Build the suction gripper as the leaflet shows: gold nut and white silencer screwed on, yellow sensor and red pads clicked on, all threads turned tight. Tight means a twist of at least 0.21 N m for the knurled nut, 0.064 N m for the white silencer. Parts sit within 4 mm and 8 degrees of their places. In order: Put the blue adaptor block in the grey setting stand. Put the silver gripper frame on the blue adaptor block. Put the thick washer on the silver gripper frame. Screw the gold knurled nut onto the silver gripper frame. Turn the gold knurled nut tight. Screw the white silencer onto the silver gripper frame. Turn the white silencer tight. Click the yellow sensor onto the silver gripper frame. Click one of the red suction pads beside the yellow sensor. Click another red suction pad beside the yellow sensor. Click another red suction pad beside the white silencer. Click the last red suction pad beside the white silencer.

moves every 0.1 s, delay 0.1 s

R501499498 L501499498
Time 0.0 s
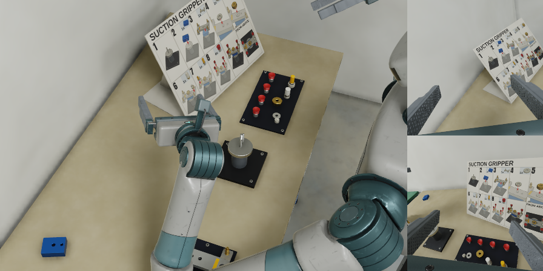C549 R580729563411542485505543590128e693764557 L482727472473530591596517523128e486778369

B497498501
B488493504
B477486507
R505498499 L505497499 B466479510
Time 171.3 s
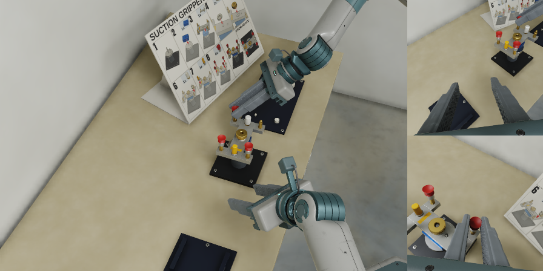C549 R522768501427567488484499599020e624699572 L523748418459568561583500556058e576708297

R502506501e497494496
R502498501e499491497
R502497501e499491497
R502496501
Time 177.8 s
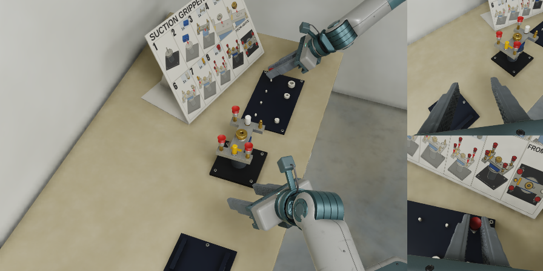C549 R554791570432571518526500597020e672713594 L523748419459568561583500556058e576708297

R493465462500494500500e484481495
R490469451500492500500e476480493
R489471444500491500500e472480492
R488473442500490500500e469481490
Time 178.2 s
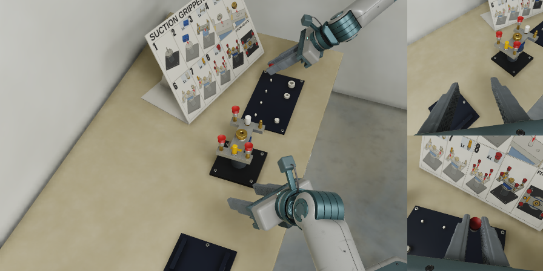C549 R551779556431571513519500598020e665706592 L523748419459568561583500556058e576708297

R489473441500490500500e467481488
R489473441500490500500e466480486
R489474441500490500500e465480484
R489474441500490500500e464480482
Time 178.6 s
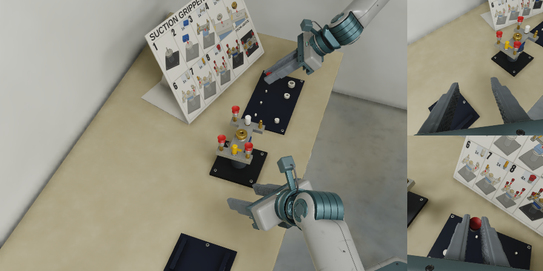C549 R547769535430571505507500600020e653699588 L523748419459568560583500556058e576708297

R489478441500490500500e463482480
R489483441499490500500e462484478
R488489441499490500500e461489477
R489495443499491500500e461493476
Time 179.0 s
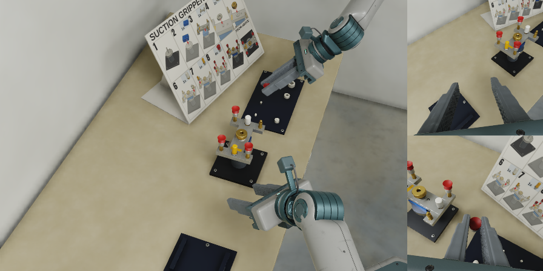C549 R543762514430571496494500600020e640693580 L523748419459568561583500556058e576708297

R491501450500492500500e464497477
R493504459500493501500e471502482
R496506474
R499506486
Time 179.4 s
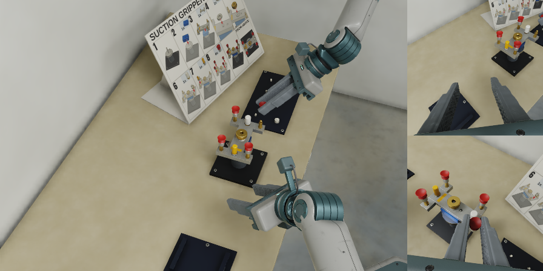C549 R539763496431571490485500599020e629692573 L523748418459568561583500556058e576708297

R501504495499499500500
hold
R501499500
hold
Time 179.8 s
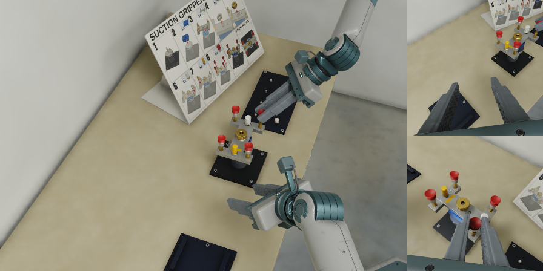C549 R539764494431571488483500599020e628693573 L523748419459568561583500556058e576708297

hold
hold
hold
R502499502
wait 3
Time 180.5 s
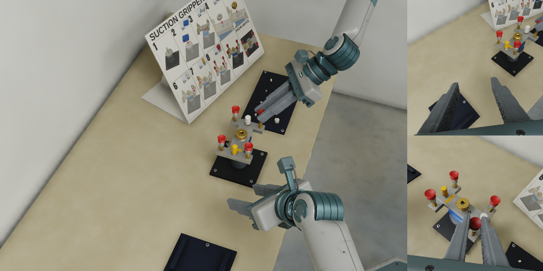C549 R539764494431571488483500599020e628693573 L523748418459568561583500556058e576708297

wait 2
R501500501
R501501501
R501503501
R501505500
R501505500
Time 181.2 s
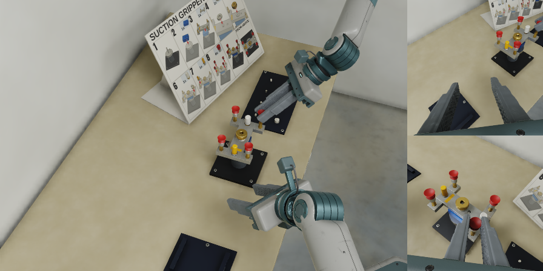C549 R539765495431571488483500599020e628694573 L523748418459568561583500556058e576708297

R501505500
R501505501
R502506501
hold
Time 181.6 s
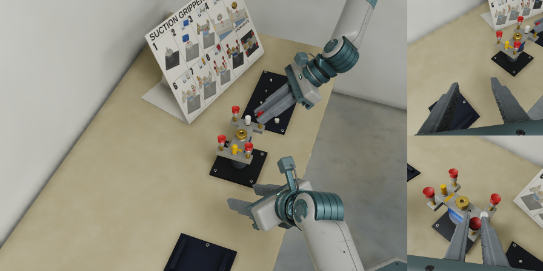C549 R539767495431571488484500599020e627696573 L523748418459568561583500556058e576708297

hold
hold
R501504500
R501507500
R501510500
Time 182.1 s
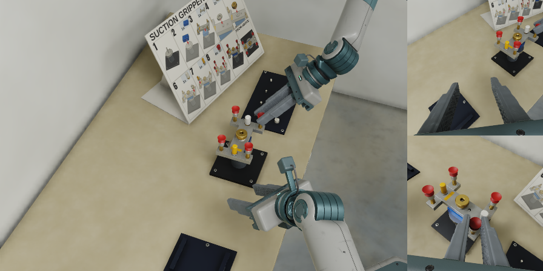C549 R538767495430570488484500599020e627697573 L523748418459568561583500556058e576708297

R501513500e496505498
Re496504498
R502512501
R502504501
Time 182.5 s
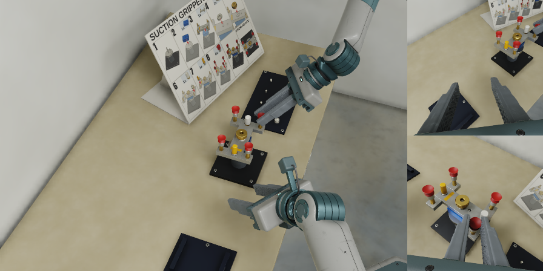C549 R538768494429569488483500599020e627697574 L524748418459568561583500556058e575708297

R502498501
R501496500
hold
hold
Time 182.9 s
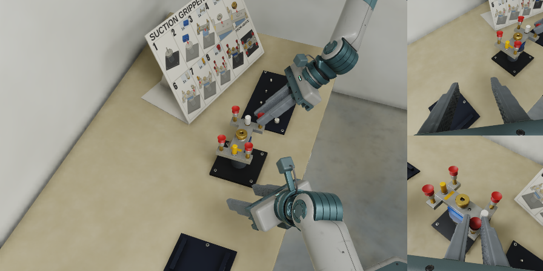C549 R539768495431571488483501599020e627696573 L523748419459568561583500556058e576708297

hold
hold
R501496500500500501510
R501497500500500501511
hold
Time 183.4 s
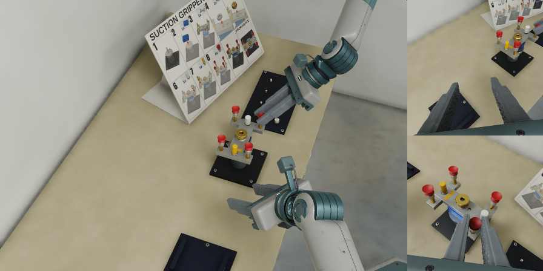C549 R538767494431571488483500599031e627695573 L523748419459568561583500556058e576708297

hold
R501496501
R501491501
R502481501e504485498
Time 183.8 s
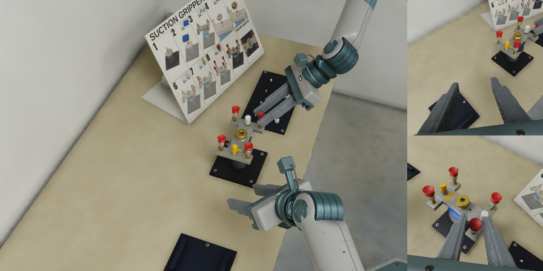C549 R538767494431571488483500599031e627695573 L523748419459568561583500556058e576708297

R503473502
R508467507
R515466515500501500500
R525470527500502501500e537485517
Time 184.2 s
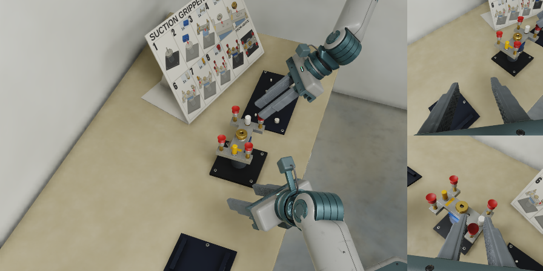C549 R540757496430571488483500599031e633688574 L523748418459568561583500556058e576708297

R533475536500503501500e548490524
R540481543500503501500e558498529
R543484547500503501500e564505529
R544487548500503502500e569510528
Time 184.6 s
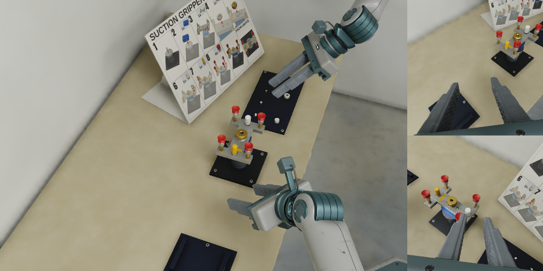C549 R551749509429570491487500599031e653686584 L523748419459568561583500556058e576708297

R544488548500503502500e571515525
R542489546500503501500e568518520
R538491542500503500500e562519515
R529493532500502500500e547517509
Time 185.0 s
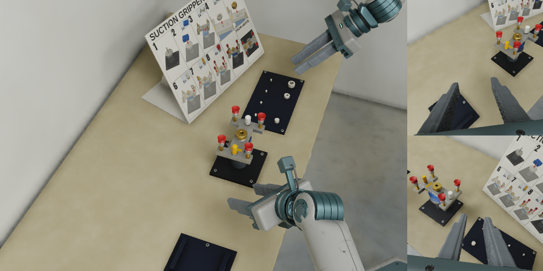C549 R567744526427568493490500600031e678692592 L523748419459568561583500556058e576708297

R520495521e532512505
R511497511500501500500
hold
hold
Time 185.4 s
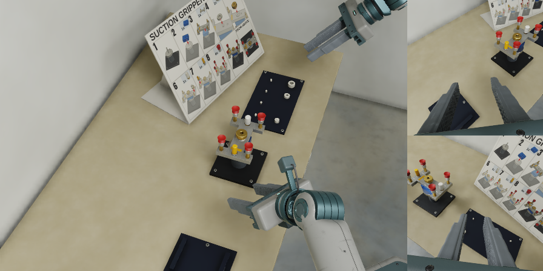C549 R573743534427568494492500600031e687696593 L523748419459568561583500556058e576708297

hold
hold
hold
R501499499
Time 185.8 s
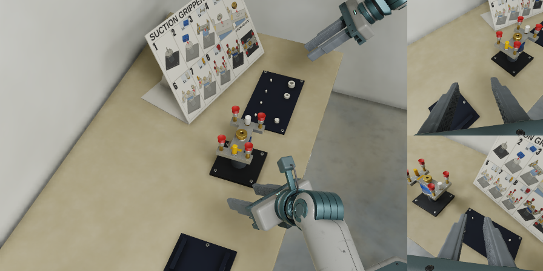C549 R573743534427568494492500600031e687696593 L523748419459568561583500556058e576708297

hold
hold
hold
hold
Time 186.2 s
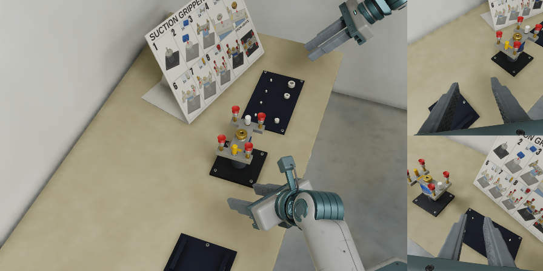C549 R573743533427568494492500600031e687695593 L523748419459568561583500556058e576708297

done
